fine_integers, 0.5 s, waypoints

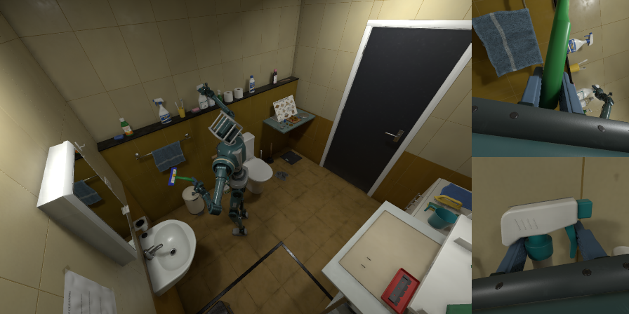R 497 -707 682, 77 -64 3, -64 -76 16, 63. L 384 178 170, 77 -57 29, -47 -18 87, 23. Base. Camera -289 1173 1374, 18 -73 -66, -98 -18 -7
49746,-70723,68246,17820,-4897,17409,6297,38391,17757,17022,13213,3340,11649,2322,0,0,0

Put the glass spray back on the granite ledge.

50179,-70890,66353,17828,-4875,17473,6024,38317,17787,17095,13177,3283,11696,80,2,4,0
